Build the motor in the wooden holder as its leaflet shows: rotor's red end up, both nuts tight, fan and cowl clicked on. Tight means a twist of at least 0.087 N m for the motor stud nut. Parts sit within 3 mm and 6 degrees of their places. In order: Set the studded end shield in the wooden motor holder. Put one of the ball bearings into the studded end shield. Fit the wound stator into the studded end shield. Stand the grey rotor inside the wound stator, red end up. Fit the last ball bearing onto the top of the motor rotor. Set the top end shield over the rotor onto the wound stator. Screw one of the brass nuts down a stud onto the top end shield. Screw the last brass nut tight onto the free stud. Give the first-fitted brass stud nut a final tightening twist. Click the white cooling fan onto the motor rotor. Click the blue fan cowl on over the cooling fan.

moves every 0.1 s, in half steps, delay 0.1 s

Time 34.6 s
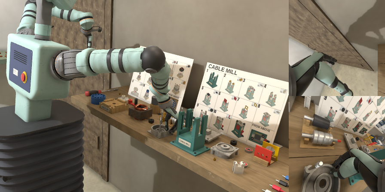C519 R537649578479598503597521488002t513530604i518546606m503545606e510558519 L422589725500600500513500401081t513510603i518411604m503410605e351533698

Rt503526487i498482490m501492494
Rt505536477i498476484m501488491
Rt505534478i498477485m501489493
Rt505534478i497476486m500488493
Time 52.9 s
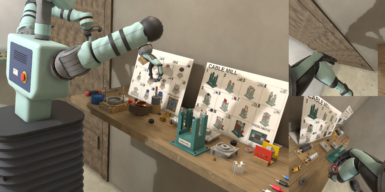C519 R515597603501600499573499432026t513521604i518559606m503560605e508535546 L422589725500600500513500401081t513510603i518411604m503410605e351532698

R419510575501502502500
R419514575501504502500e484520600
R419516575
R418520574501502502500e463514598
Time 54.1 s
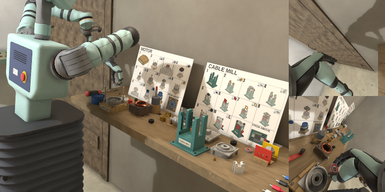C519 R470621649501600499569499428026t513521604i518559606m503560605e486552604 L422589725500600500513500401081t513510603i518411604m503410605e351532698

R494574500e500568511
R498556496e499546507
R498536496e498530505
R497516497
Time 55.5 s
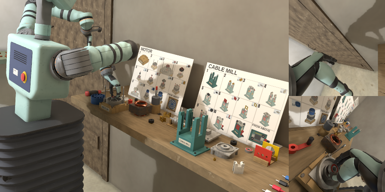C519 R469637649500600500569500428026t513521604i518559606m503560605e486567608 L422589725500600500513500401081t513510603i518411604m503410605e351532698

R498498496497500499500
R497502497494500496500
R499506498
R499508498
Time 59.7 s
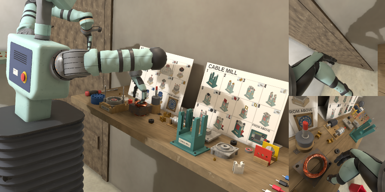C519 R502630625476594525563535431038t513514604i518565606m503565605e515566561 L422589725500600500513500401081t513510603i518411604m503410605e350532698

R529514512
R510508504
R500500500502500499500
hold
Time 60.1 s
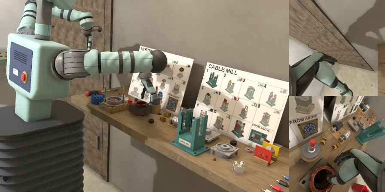C519 R510633629473592528562539432038t513514604i518565606m503565605e515568561 L422589725500600500513500401081t513510603i518411604m503410605e350532698

hold
R499498498
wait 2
R497498499
hold
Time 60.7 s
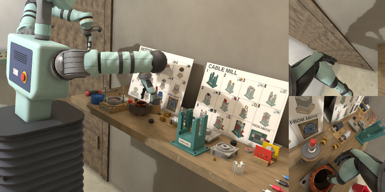C519 R509633629473592529562539432038t513514604i518565606m503565605e515568561 L422589725500600500513500401081t513510603i518411604m503410605e351532698

hold
hold
R499502498
R497508499
R497510499
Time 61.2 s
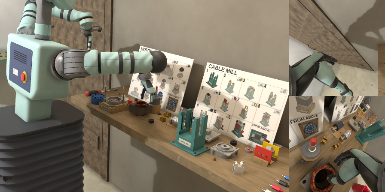C519 R509634629473592529562539432038t513514604i518565606m503565605e515569561 L422589725500600500513500401081t513510603i518411604m503410605e351532698

R499512498
R499518498
R499528498e499528503
R498532496
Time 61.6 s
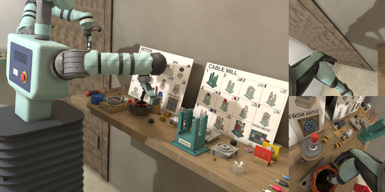C519 R509638629473592529562539432038t513514604i518565606m503565605e515571561 L422589725500600500513500401081t513510603i518411604m503410605e351532698

R498530496
R499522498
R499512498
R499504498
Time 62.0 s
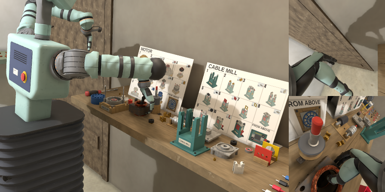C519 R509645629473592528562539432038t513514604i518565606m503565605e515576562 L422589725500600500513500401081t513510603i518411604m503410605e351532698

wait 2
Rt500502500i500496499m500498500
Rt500505500i500494499m500495500
hold
Rt500504500i500496500m500495500
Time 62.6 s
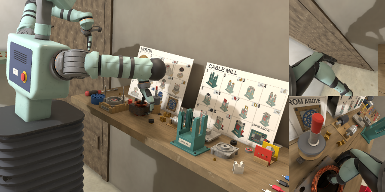C519 R509645629473592529562539432034t513516604i518562605m503563605e515577562 L422589725500600500513500401081t513510603i518411604m503410605e351532698

Rt500504500i500496500m500495500
Rt500504500m500495500
Rt500504500i500496500m500495500
Rt500504500i500497500m501500500
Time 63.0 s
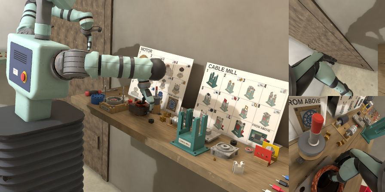C519 R509645629473592529562539432024t513521604i518557605m503557605e515577562 L422589725500600500513500401081t513510603i518411604m503410605e351532698

Rt500504500i500496500m500501500
Rt500504500i500501500
Rt500502500i500502500
Rt501513496i499491497m500495498
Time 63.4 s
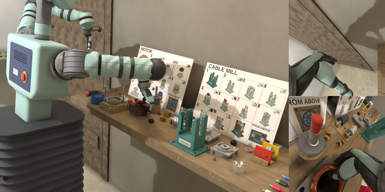C519 R509645629473592529562539432020t513524605i518556605m503557605e515577562 L422589725500600500513500401081t513510603i518411604m503410605e351532698

Rt503526489i499480493m500489496
Rt505535481i499474489m501486494
hold
Ri499476489m501487495
R499496498
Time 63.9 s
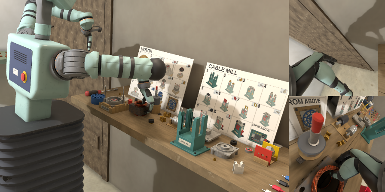C519 R509645629474592528563539432015t513527604i517554605m504555605e515576562 L422589725500600500513500401081t513510603i518411604m503410605e351532698

R499490498
R499482498
R499468498
R499456498i498475489m499485494
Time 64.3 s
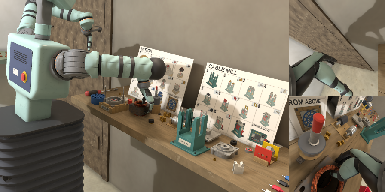C519 R509645629474592528563538432015t513528604i518554605m505556605e515576562 L422589725500600500513500401081t513510603i518411604m503410605e351532698

R498456496
R498454494
Rt504534481m501486494
hold
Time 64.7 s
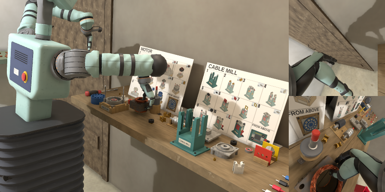C519 R509639629474593527563538432015t514528604i519555605m503556605e515572562 L422589725500600500513500401081t513510603i518411604m503410605e350532698

hold
hold
R498474496
R498456496
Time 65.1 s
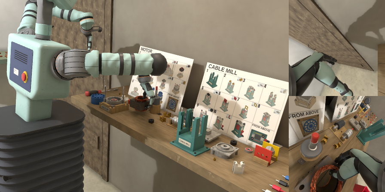C519 R509638629474593527563538432015t514528604i519555605m504556605e515571562 L422589725500600500513500401081t513510603i518411604m503410605e350532698

R497432497503498501500
R492414501503494501500
R484408509503482503500
R478412514503472503500
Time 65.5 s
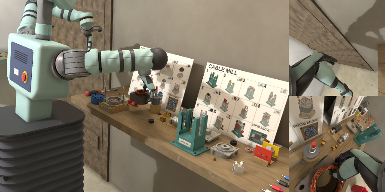C519 R509627629474593527564537433015t514528604i519555605m504556605e515564561 L422589725500600500513500401081t513510603i518411604m503410605e350532698

R473426518503466503500
R473442518502464504500
R473454518502464504500
R473460518502464504500
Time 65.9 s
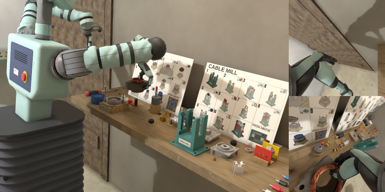C519 R504613633468593519578537450015t514528604i519555605m504556605e513555564 L422589725500600500513500401081t513510603i518411604m503410605e350532698

R473464518502464504500
R472468516502464506500e495500515
R472472516502464506500e497502512
R471474519502464504500e493494518
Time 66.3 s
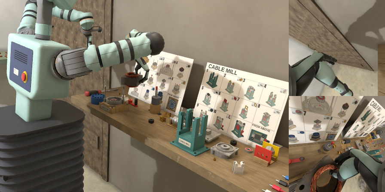C519 R498608638463593509589538474015t514528604i519555605m504556605e511552568 L422589725500600500513500401081t513510603i518411604m503410605e350532698

R471474519502466504500e493496518
R471478519502466504500e493498518
R473478518502464504500e493494514
R472480516500464504500e491494519
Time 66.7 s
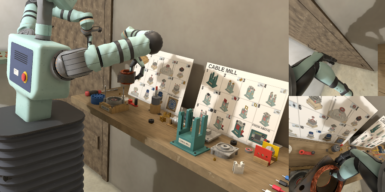C519 R491606643462593498593538498015t514528604i519555605m504556605e509551572 L422589725500600500513500401081t513510603i518411604m503410605e350532698

R470484517500464504500e491496519
R471484519502464504500e491496519
R471484519500464504500e490500522
R473488518500464504500e493504518
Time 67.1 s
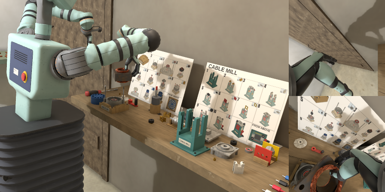C519 R485604647464593488589538524015t514528604i519555605m504556605e507549576 L422589725500600500513500401081t513510603i518411604m503410605e350532698

R473488518500464504500e490502522
R470494517499466503500e490504522
R470494517499466503500e490506522
R472502516499466503500e490508522
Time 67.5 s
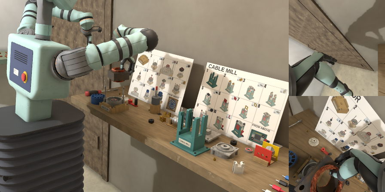C519 R479605652469592478579538547015t514528604i519555605m504556605e505550581 L422589725500600500513500401081t513510603i518411604m503410605e350532698

R479514511497474503500e491514521
R485522506497484503500e497522514
R494522500500492504500e500524511
R499516498e502516504
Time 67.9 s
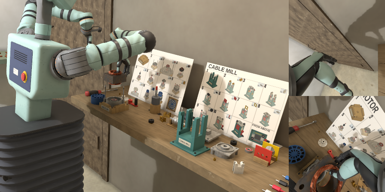C519 R474610655474592471568539562015t514528604i519555605m504556605e504554585 L422590725500600500513500401081t513510603i518411604m503410605e350532698

R500504496e500510504
Re499502503
hold
hold
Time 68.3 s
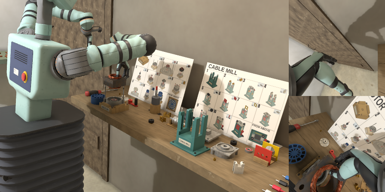C519 R474614655474592472567539563015t514528604i519555605m504556605e504556585 L422589725500600500513500401081t513510603i518411604m503410605e350532698

hold
hold
R500488496
R500486494
hold
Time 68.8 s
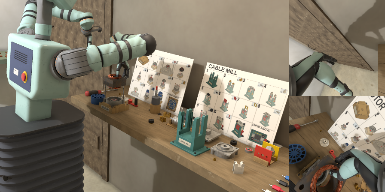C519 R474614655474592472567539563015t514528604i519555605m504556605e504556585 L422589725500600500513500401081t513510603i518411604m503410605e350532698

R500486496
hold
hold
R498488496494500502500
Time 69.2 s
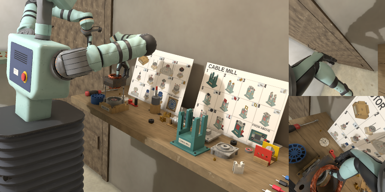C519 R474614654474592472567539563015t514528604i519555605m504556605e504556585 L422589725500600500513500401081t513510603i518411604m503410605e350532698

R498492496492500506500
R499496498493500505500
R501500497
R500502496
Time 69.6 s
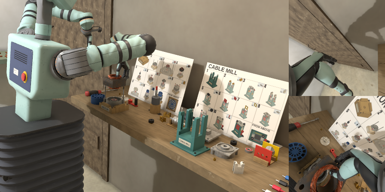C519 R474615654473591469567541562015t514528604i519555605m504556605e504556586 L422589725500600500513500401081t513510603i518411604m503410605e350532698

R498500496
R499494498
hold
hold
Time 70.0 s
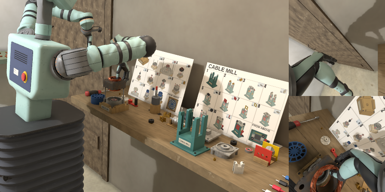C519 R474618654473591469567541562015t514528604i519555605m504556605e504558586 L422589725500600500513500401081t513510603i518411604m503410605e350532698

R498486496497500503500
hold
R500488496497500503500
R500492496
R501500497497500503500
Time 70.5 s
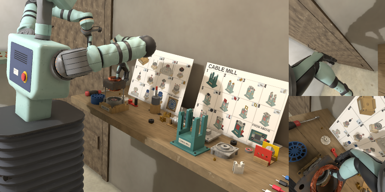C519 R474618654472591468567542562015t514528604i519555605m504556605e504558586 L422589725500600500513500401081t513510603i518411604m503410605e350532698

R499510498
R499520498
R500528496
R500532496
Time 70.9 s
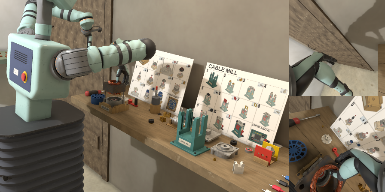C519 R474624654472591468567542561015t514528604i519555605m504556605e504561587 L422589725500600500513500401081t513510603i518411604m503410605e350532698

R498530496
R498524496
R501514497
R501504497
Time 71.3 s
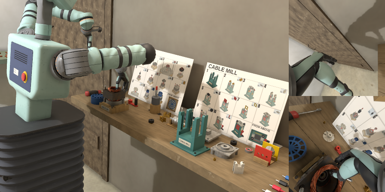C519 R474633654472591468567542561015t514528604i519555605m504556605e504566588 L422589725500600500513500401081t513510603i518411604m503410605e350532698

hold
hold
hold
R498498494500500500500t503527487i498480492m500489496
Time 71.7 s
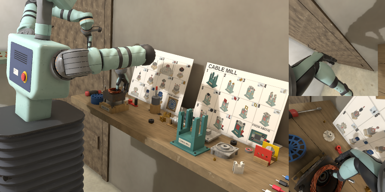C519 R474634654472591468567542562015t514528604i519555605m504556605e504567588 L422589725500600500513500401081t513510603i518411604m503410605e350532698

Rt501510497i499493498m500496499
Rt500499500i500501500m500501500
Rt500499500i500501500m500502500
R498496496497500503500t500498500i500501500m500502500
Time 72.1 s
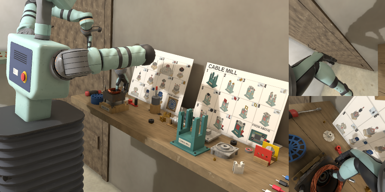C519 R474634654473591469567541562018t513526604i519557606m504557606e504567588 L422589725500600500513500401081t513510603i518411604m503410605e350532698

Rt500498500i500501500m500502500
R500498496t500493500i500505500m500505500
Rt500492500i499506500m500506500
Ri499506499m500504500
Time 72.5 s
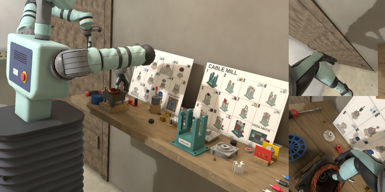C519 R474634654472590468567542561026t513522604i519560606m504561606e504567588 L422589725500600500513500401081t513510603i518411604m503410605e351532698

Ri499501500m500500499
R499496498t499499500i500498500m500498500
R499488498
R498476496i500498500m500499500
